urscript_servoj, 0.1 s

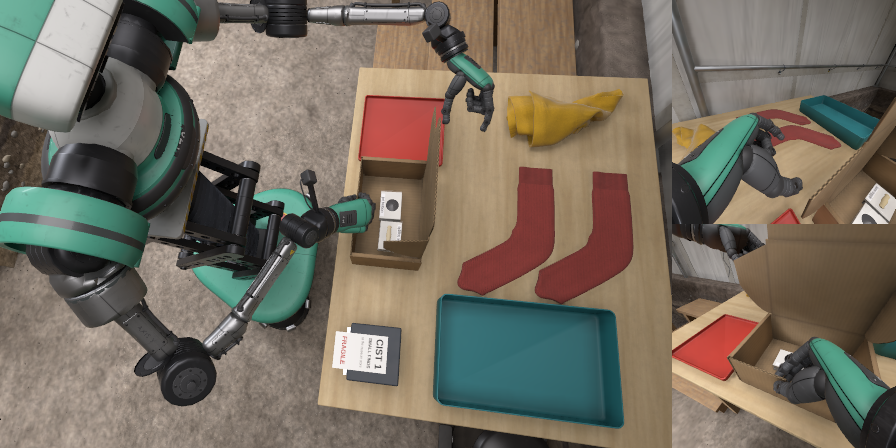R joints 33 41 -61 117 23 -48 78, 424 20 87, -4 58 -82, 100 8 0, 0, tips 15 38 125, 21 54 126, 4 53 126, -12 54 122, -28 54 110. L joints 52 32 -30 60 96 -58 -12, 647 178 191, -7 -71 -70, -95 27 -18, 44, tips 15 -7 125, 15 -87 125, 6 -44 75, -10 -40 66, -21 -39 60. Torso joints 296. Base. Camera 501 -318 996, -13 28 -95, 99 12 -10
servoj([0.5783, 0.7209, -1.0629, 2.0470, 0.4084, -0.8364, 1.3634]) # right
rq_move(254) # right
set_thumb([0.015, 0.038, 0.125]) # right
set_index([0.021, 0.054, 0.126]) # right
set_middle([0.004, 0.053, 0.126]) # right
set_ring([-0.012, 0.054, 0.122]) # right
set_little([-0.028, 0.054, 0.110]) # right
servoj([0.9049, 0.5649, -0.5252, 1.0424, 1.6742, -1.0108, -0.2026]) # left
rq_move(138) # left
set_thumb([0.015, -0.007, 0.125]) # left
set_index([0.015, -0.087, 0.125]) # left
set_middle([0.006, -0.044, 0.075]) # left
set_ring([-0.010, -0.040, 0.066]) # left
set_little([-0.021, -0.039, 0.060]) # left
set_torso([0.296])
set_base([0.000, 0.000, 0.0000])

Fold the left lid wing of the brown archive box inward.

servoj([0.5740, 0.7202, -1.0644, 2.0438, 0.4040, -0.8318, 1.3635]) # right
rq_move(255) # right
set_thumb([0.016, 0.052, 0.119]) # right
set_index([0.020, 0.043, 0.122]) # right
set_middle([0.004, 0.049, 0.124]) # right
set_ring([-0.012, 0.047, 0.122]) # right
set_little([-0.028, 0.049, 0.109]) # right
set_thumb([0.015, -0.006, 0.125]) # left
set_index([0.015, -0.088, 0.125]) # left
set_ring([-0.010, -0.040, 0.067]) # left
